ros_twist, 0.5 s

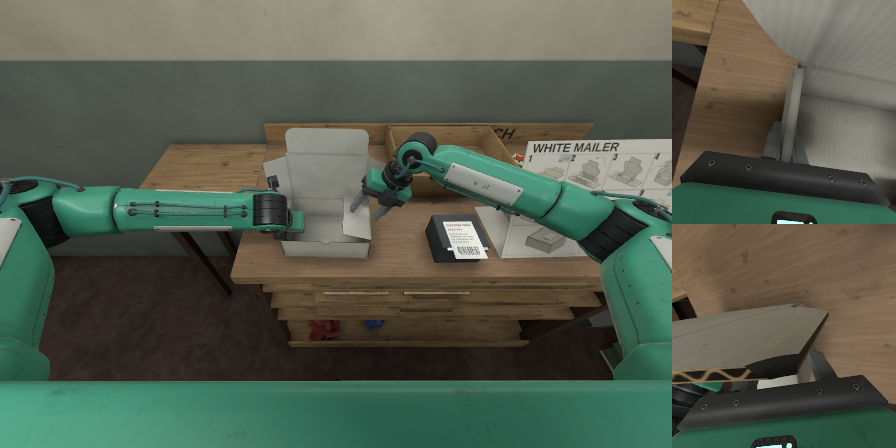R 586 -79 90, 2 43 -90, -2 -90 -44, 62. L 584 134 22, 49 -1 -87, -2 -100 0, 10. Base. Head 0 50. Camera 130 1 591, 64 0 -77, 0 -100 0

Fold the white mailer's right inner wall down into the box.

right_twist: {linear: {x: -0.004, y: 0.013, z: -0.016}, angular: {x: -0.28, y: 0.02, z: -0.03}}
right_gripper: {position: 0.062}
left_twist: {linear: {x: 0.000, y: -0.001, z: 0.001}, angular: {x: 0.00, y: 0.00, z: 0.00}}
left_gripper: {position: 0.007}
cmd_vel: {linear: {x: 0.000, y: 0.000}, angular: {z: 0.000}}
head: {pan: 0.00, tilt: 0.00}
